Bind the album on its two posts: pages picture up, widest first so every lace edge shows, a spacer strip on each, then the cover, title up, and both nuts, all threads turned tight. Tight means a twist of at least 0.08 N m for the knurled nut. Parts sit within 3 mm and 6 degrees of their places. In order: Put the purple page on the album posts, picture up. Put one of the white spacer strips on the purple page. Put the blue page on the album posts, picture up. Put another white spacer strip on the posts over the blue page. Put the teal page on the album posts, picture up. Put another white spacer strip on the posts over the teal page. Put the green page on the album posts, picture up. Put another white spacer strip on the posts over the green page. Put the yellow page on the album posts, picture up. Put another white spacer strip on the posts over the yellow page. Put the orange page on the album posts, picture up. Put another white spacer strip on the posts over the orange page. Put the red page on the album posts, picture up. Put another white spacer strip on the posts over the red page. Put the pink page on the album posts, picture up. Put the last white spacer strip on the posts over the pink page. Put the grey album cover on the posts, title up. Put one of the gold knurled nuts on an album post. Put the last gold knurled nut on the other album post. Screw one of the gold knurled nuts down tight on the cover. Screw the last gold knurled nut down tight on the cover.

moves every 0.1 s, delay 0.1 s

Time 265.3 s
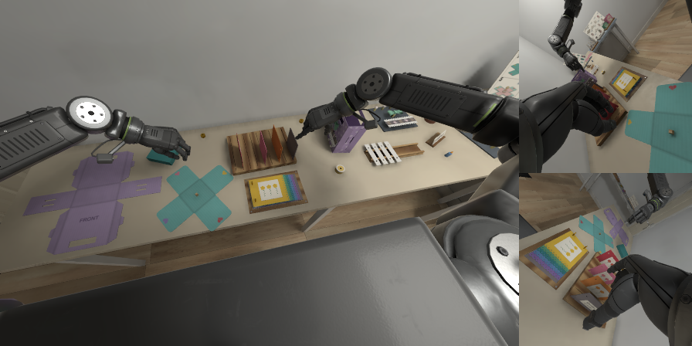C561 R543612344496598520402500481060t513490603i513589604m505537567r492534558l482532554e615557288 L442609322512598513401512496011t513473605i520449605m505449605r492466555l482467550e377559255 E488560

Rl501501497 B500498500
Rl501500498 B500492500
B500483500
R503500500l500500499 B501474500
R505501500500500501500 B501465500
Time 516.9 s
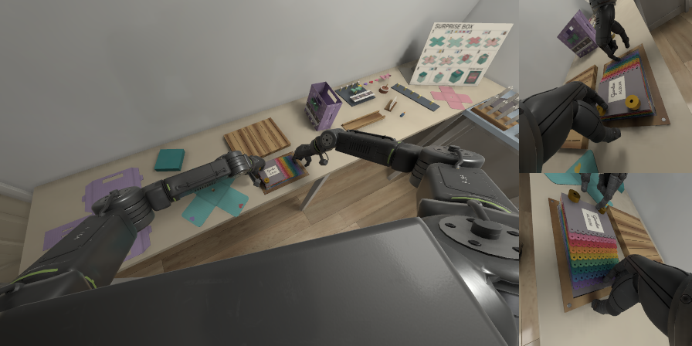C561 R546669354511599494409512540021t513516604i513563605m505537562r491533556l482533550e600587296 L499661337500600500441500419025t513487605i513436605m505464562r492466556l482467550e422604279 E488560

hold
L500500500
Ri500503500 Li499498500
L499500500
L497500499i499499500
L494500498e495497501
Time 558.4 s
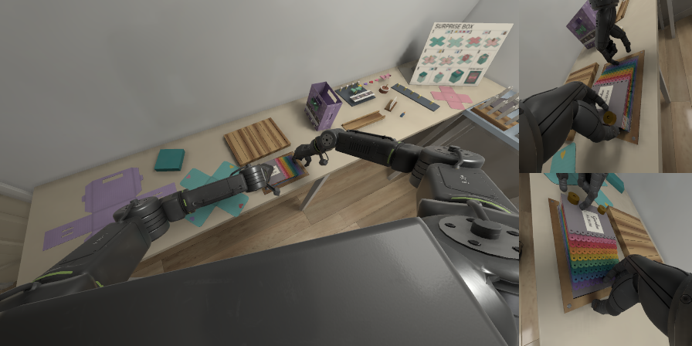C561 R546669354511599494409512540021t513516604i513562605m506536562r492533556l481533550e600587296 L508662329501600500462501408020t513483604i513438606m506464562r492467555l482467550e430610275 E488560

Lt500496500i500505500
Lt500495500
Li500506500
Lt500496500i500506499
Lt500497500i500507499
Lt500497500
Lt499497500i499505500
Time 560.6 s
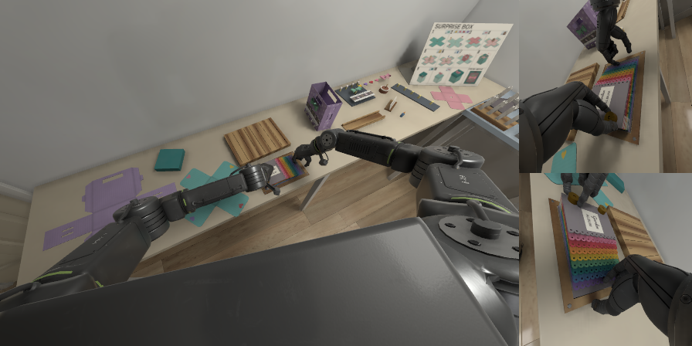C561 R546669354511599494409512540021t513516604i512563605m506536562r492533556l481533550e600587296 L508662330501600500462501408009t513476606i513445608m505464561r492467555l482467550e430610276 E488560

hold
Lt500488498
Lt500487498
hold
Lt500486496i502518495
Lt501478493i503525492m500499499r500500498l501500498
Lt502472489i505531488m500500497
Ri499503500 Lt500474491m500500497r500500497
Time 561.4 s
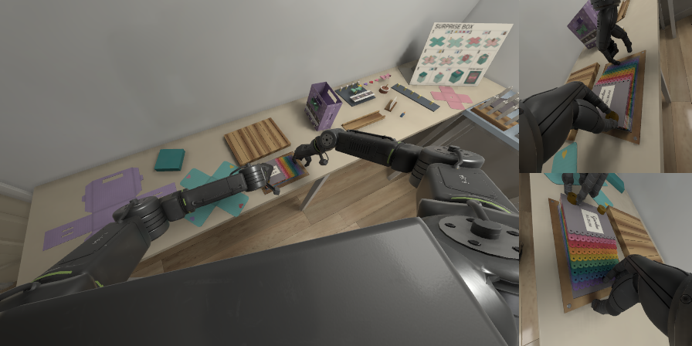C561 R547669354511599494409513540021t513516604i513562606m506536562r492533556l482533550e600587296 L507661330501600500462501407005t517474606i516449607m505463561r492467554l482467549e430610276 E488560

L501501499500500500500m500500497l501499498
Ri499504500 L499501500t499472490m500500497r499500497
Ll501500498
Lm500500497r500500498l500500498
Lr500500498
Lt500473490i505528489
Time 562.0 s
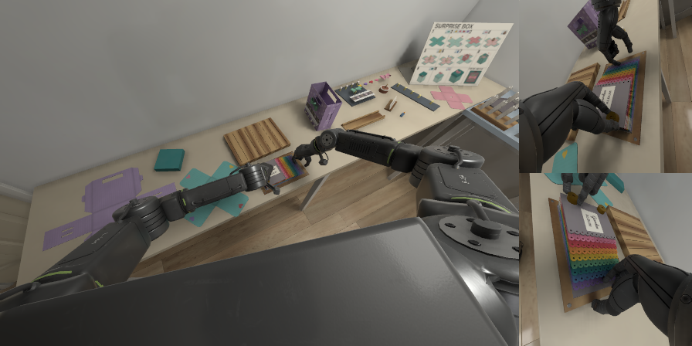C561 R546669354511599494409512540021t513516604i513563605m506537563r492533556l481533550e600587296 L507661330501600500462501407009t515477607i513447607m506463557r492467550l481466545e430610275 E488560

Lt499484495i503516495m500501500r500500501l501500501
Lt498502498i501496499m499501504r500499504l501501504
Lt498511498i500483498m499500505r500500504
Ri498503501 L499499499t497512498i499486498m499500504r499499504l501500504
Lt498510499
Ri498504501 Lm500503498
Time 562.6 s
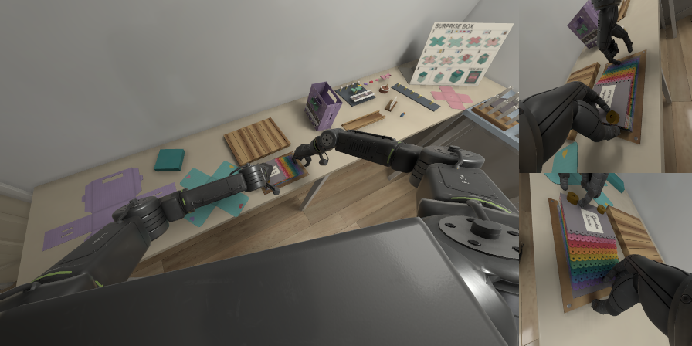C561 R546669354511599494409513539021t513516604i513562605m505537562r492533556l482533550e600587296 L507661330501600500462501407024t513486605i514438606m505462564r492466554l482467549e430610275 E488560

Lr500500501
L500500500
Li500499500
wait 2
L500501500
L500500500
hold
Ri500505500
L499500499
hold
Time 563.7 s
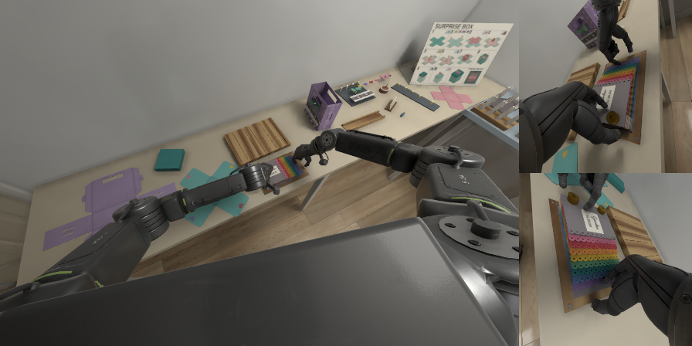C561 R546669354511599494409513539021t513516604i512562605m505537562r491533556l482533550e600587296 L507661330501600500462501407028t513489604i513433606m505463562r492466556l482467550e430610275 E488560

R500501498 L499496499
R500493498 L500486499
R500481499 L498473499
R500465500 L492459496
R501451500i501497500 L483450491
R503443501 L471448484e467482503
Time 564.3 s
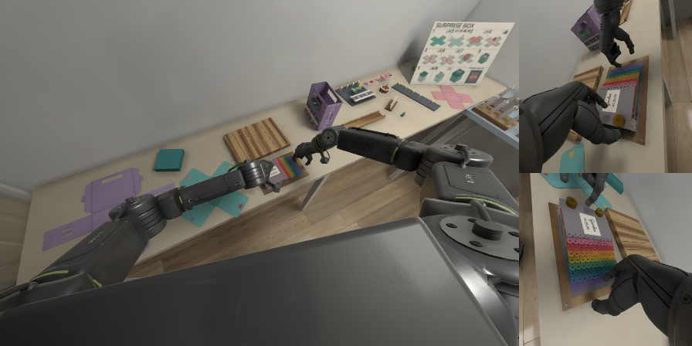C561 R546664353512599494409513539023t513516604i512567605m505537562r491533556l482533550e601584294 L507654329501600500462501407028t513489604i513433606m505463562r492466556l482467550e427608275 E488560

R506441502 L462450480e457472504
R508445504i500498500 L458455479e451460507
R508452504 L460460480e452452509
R507463503 L468469483e461454508
R505473502 L477478487e474463506
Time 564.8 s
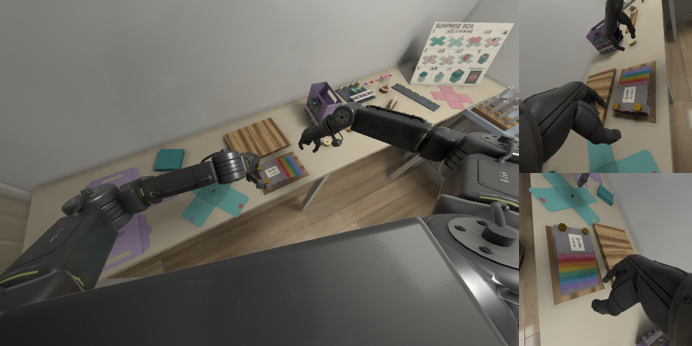C561 R549642355512599494409514539022t513516604i513563605m505537562r491533556l482533550e608574293 L493634323501600501462502407028t513489604i513433606m505463562r492466556l482467550e411596278 E488560

R503484501 L486487492
hold
R500497499
hold
hold
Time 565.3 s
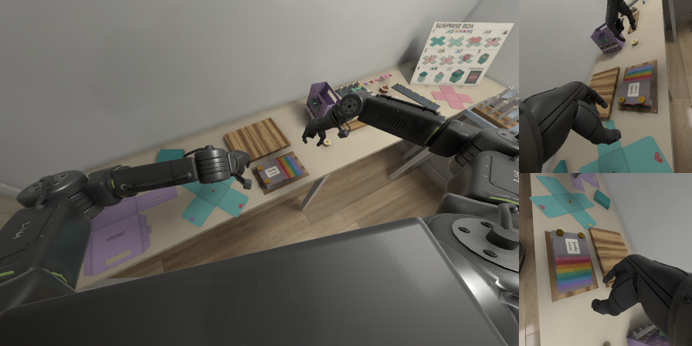C561 R551635356512599494409514539021t513516604i513563605m505537562r491533556l482533550e609572292 L487629320501600501462501407028t513489604i513433606m505463562r492466556l482467550e404587279 E488560

hold
hold
L499500498
hold
hold
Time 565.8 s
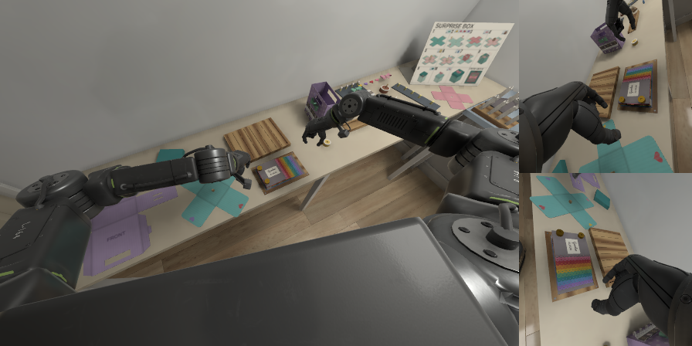C561 R551635356512599494409514539021t513516604i513563605m505537562r491533556l482533550e609572292 L487629319501600500462501407028t513489604i513433606m505463562r492466556l482467550e404587279 E488560

hold
hold
hold
hold
hold
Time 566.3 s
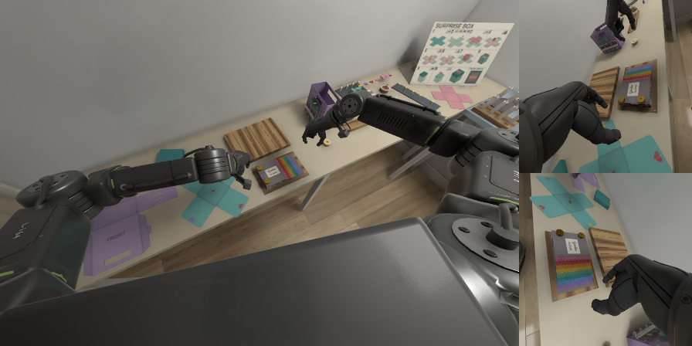C561 R551635356512599494409514539021t513516604i513563605m505537562r491533556l482533550e609572292 L487629319501600500462501407028t513489604i513433606m505463562r492466556l482467550e404587279 E488560

done
